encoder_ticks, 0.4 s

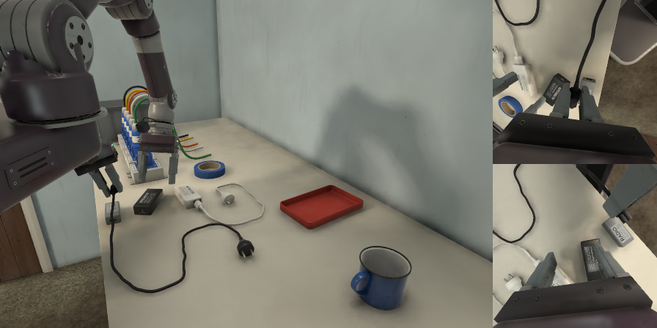R joints -1 49 36 74 2 45 -5, 380 -175 100, -41 2 -91, -6 100 5, 74. L joints -50 38 38 102 -2 -14 79, 297 -92 107, 17 -22 -96, -43 86 -27, 21. Torso joints 839. Camera -363 -538 465, 91 14 -38, 15 -99 -1
2031,2605,2457,2893,2076,2557,1996,74,1484,2483,2479,3208,2023,1887,2947,21,839

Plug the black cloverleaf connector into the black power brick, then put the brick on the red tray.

1950,2660,2448,2853,2085,2559,2074,73,1594,2434,2569,3288,2012,1671,2922,0,839
